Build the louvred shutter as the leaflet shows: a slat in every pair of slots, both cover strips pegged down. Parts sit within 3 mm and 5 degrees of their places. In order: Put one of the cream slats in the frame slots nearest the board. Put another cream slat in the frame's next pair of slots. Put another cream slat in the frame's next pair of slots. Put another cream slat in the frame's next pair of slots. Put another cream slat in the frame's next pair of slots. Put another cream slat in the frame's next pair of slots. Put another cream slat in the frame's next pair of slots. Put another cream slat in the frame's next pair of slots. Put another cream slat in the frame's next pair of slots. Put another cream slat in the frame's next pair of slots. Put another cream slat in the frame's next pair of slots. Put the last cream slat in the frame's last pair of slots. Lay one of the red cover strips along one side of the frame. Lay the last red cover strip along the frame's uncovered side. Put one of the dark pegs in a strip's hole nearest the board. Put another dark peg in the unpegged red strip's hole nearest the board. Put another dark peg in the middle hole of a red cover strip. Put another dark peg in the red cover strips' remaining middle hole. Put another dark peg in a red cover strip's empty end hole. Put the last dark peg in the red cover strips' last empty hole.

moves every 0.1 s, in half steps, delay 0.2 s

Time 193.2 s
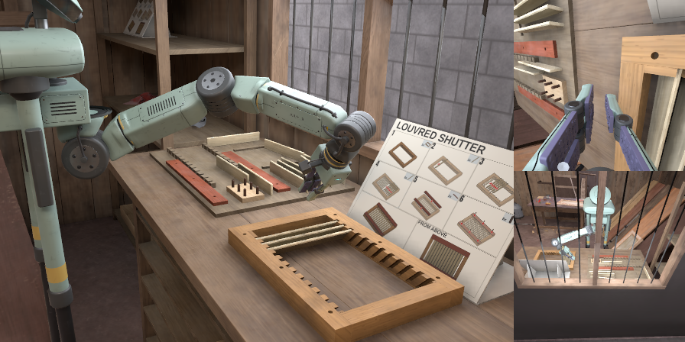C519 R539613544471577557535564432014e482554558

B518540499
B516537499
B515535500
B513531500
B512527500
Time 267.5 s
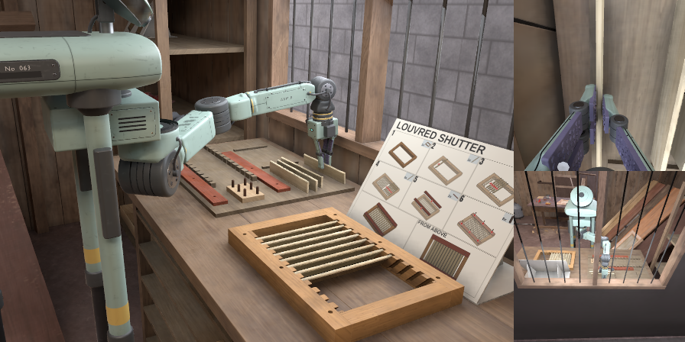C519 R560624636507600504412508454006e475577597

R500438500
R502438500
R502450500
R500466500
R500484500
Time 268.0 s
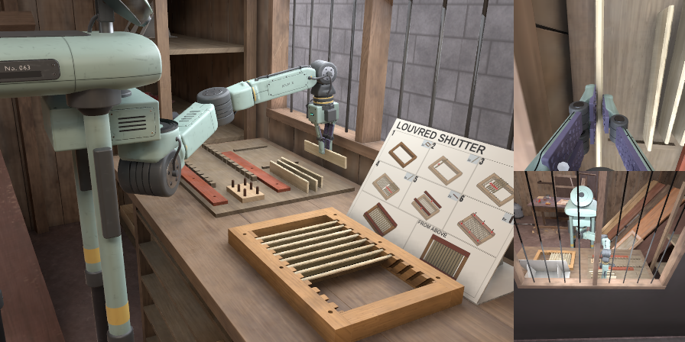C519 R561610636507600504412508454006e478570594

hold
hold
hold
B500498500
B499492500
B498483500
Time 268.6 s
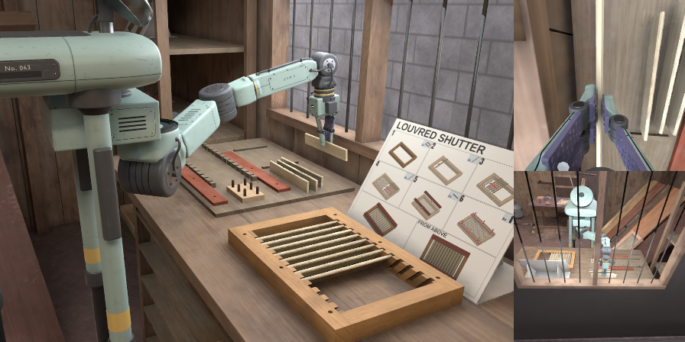C519 R561607636507600504412508454006e479569593

B496475499
R502498498502500500500 B495468499
B495464499
B495462499
B495463499
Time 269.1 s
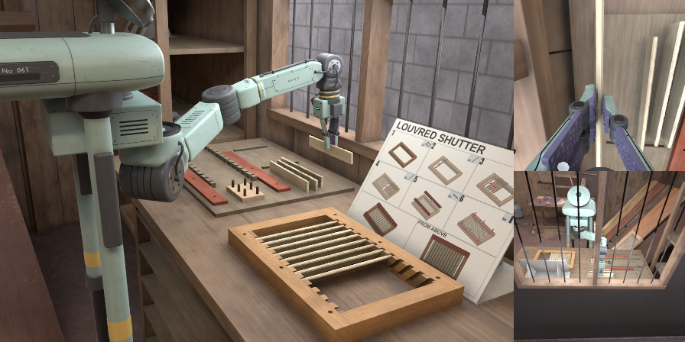C519 R565607624507600504412509454006e483569581

B496467499
B497473500
B497481500
B498491500
hold
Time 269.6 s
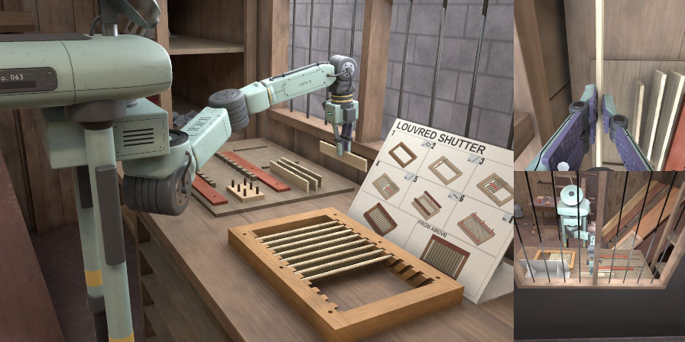C519 R571607608507600505412509454006e488569565

hold
hold
hold
hold
hold
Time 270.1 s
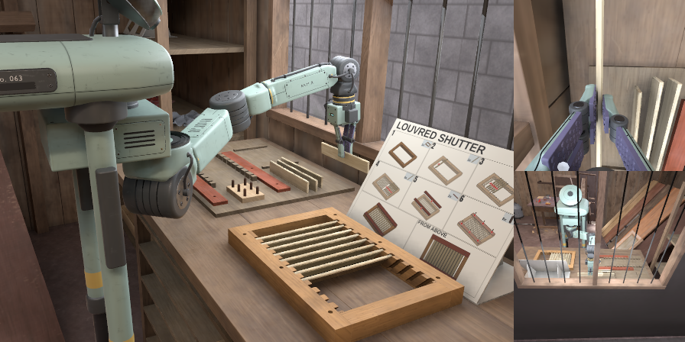C519 R571607607507600504412509454006e488569565

R500500498
R491500488500498500500
R480500474502494498500
R463500453501490496500
R448500434501488496500e409498523
R433500413501484496500e393494518
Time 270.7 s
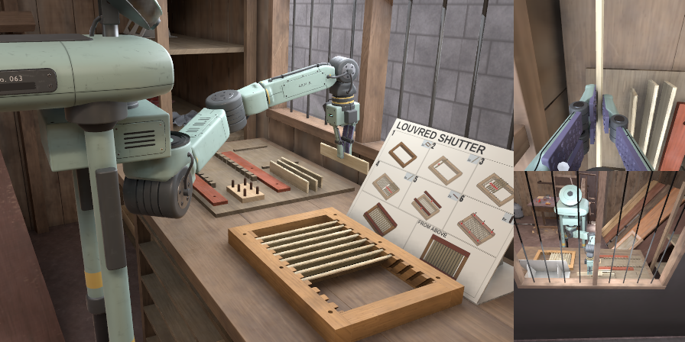C519 R569607603509599506413510452006e480569568

R422500399501480496500e390492511
R415500390503478495500e392492504
R415502386503478495500e401492498
R420502385503478495500e416488492
R426502381503476495500e431482487
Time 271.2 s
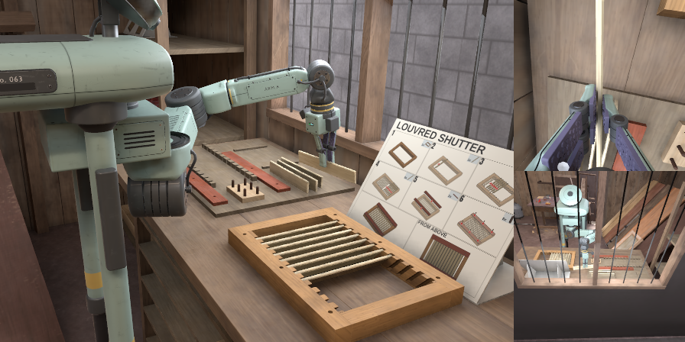C519 R550607578513598512423518439006e452567570

R438502379505472495500e455472484
R449502374507468494500e478460483
R462502367509464494500
R474504367509462494500e556464493
R491504363511458495500e605462494
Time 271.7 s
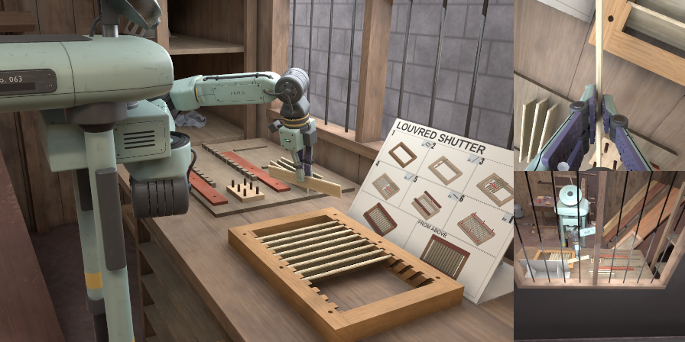C519 R533607547515596523442527423006e442558566

R505504361513454495500e649450480
R522502362516452496500
R533502365518452496500
R540502380516456496500e675444405
R547502389514458497500e670488410
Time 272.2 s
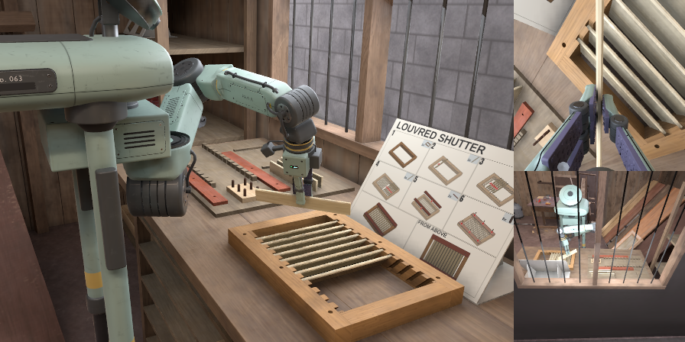C519 R534608512507591540476540412006e478542555

R553502391514458499500e662512402
R561502388516456500500e659532388
R564502383517454502500e642538375
R564506383517454504500e616532363
R558512393517458504500e583516362
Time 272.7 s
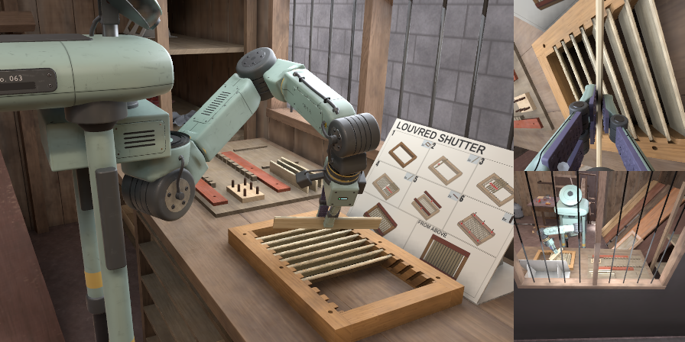C519 R547609482489584553511554416006e520545528

R550522405513464503500e559512374
R536530432509474502500e537512410
R522534462504484501500e523518450
R511528483
hold
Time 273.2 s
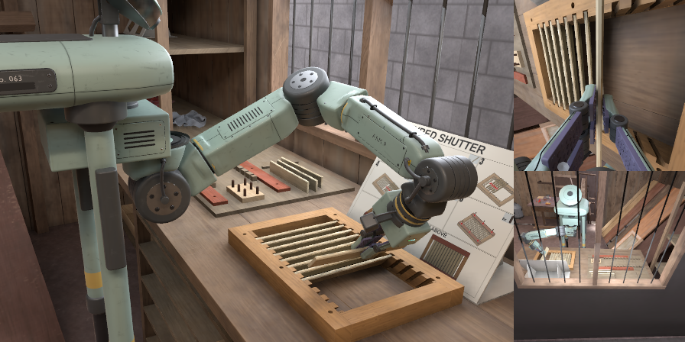C519 R560614459467576556534565432006e535549500

hold
hold
hold
hold
hold
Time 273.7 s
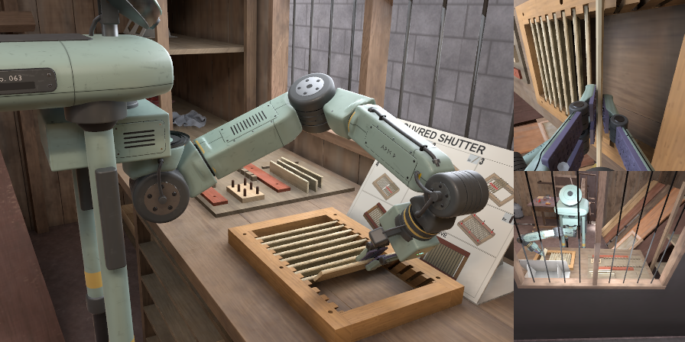C519 R561616458467576555535565432006e536550500

R500500502
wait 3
R502502498
R502504500
R501510504500498502500
R496514509
R494516512500498502500
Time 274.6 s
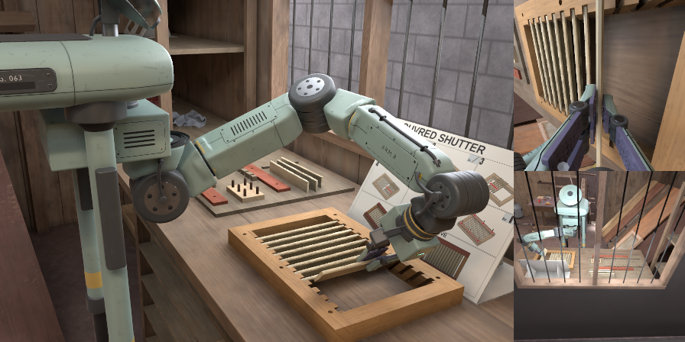C519 R561617458467576556535565432006e536551500

R496512511
R500510510
R500510510
R496512509501502496500
R492516510503504493500
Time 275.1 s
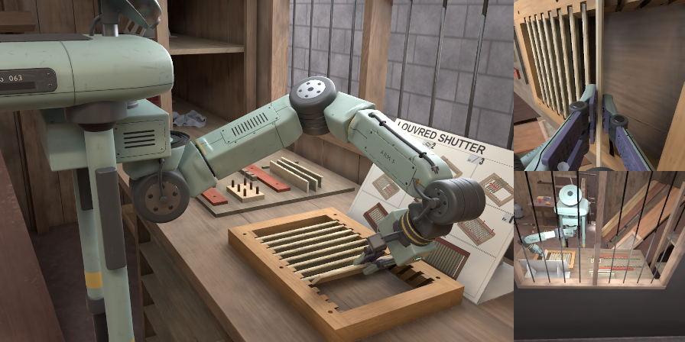C519 R560621461465576555535565433006e536552502

R489524517503506493500
R487532523e494498518
R487534525502502498500
R488528521
R494514512
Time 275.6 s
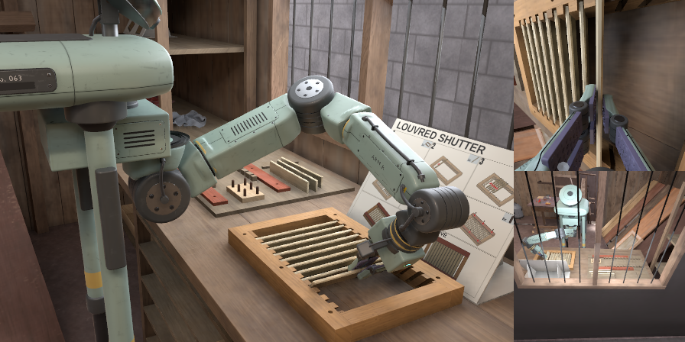C519 R557627465470576558535565432006e535552506

hold
R500500500
hold
R500500500500500500510
R500500500500500500508
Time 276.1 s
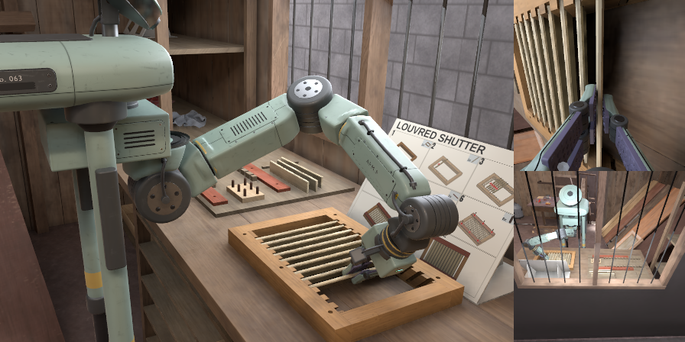C519 R556629467470576558535565432006e535553507

hold
hold
hold
hold
R504488491
R510474481
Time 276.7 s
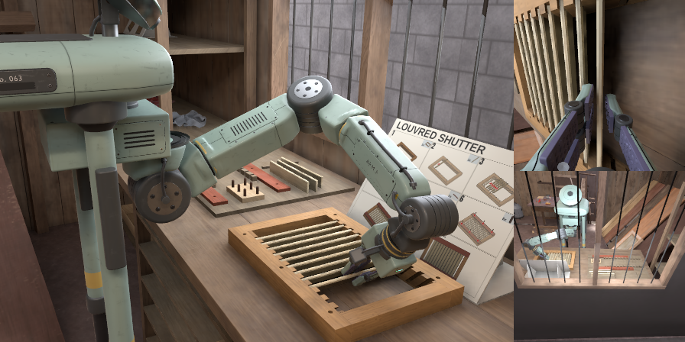C519 R556629467470576558535565432014e535553507

R517454467
R521440465498504500500
R516436507493516497500e476462510
R506444562488528494503e454458568
R494462608487534495500e439476620
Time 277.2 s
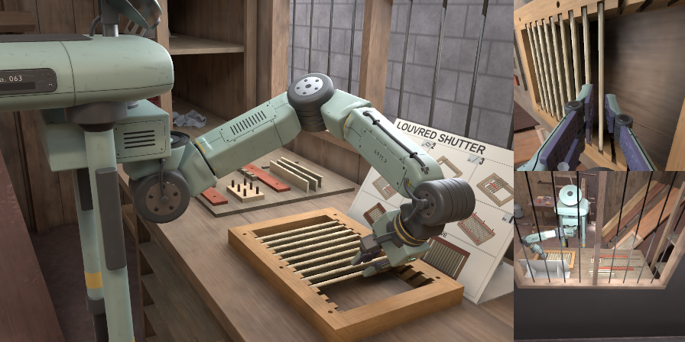C519 R560618462473578557532563429014e534548504

R486484626485536495500e432506645
R483498633485536497500
R481498634485536497500
R481496632485536499500
R481496632484536502500e371522611
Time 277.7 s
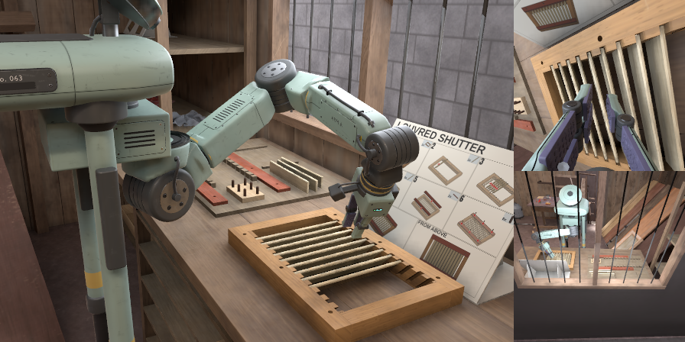C519 R557612494495586551509551414017e513547539

R480498636484536502500e361532603
R479498632484536502500e362542587
R479496632484536504500e366550569
R479498634485536505500e368548553
R480496636487536505500e379542536
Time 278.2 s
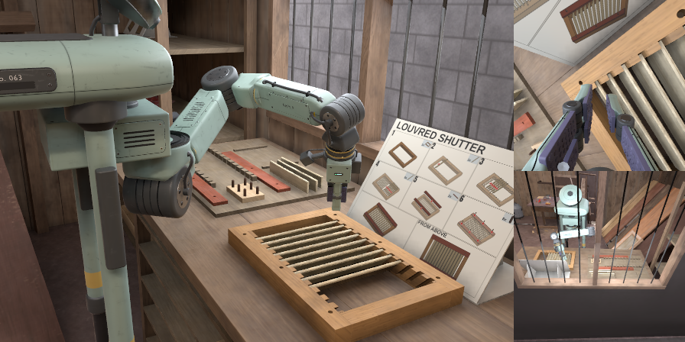C519 R552612528508593536480537409017e478557564

R479496632487536505500e397540524
R479496632487536507500e416544517
R479498634486538509500e437544512
R479498634488538509500e457538508
R479496632488536509500e477530505
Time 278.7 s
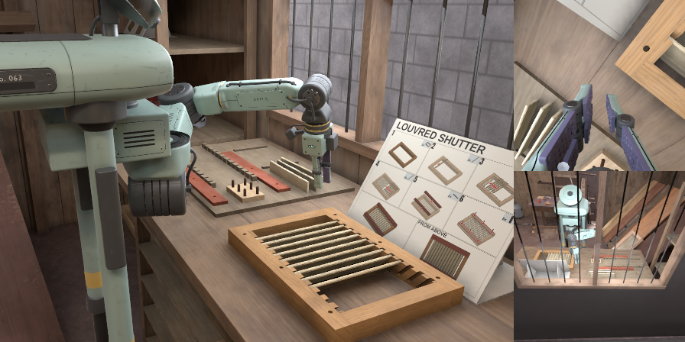C519 R547611563512597520449523417017e453568570

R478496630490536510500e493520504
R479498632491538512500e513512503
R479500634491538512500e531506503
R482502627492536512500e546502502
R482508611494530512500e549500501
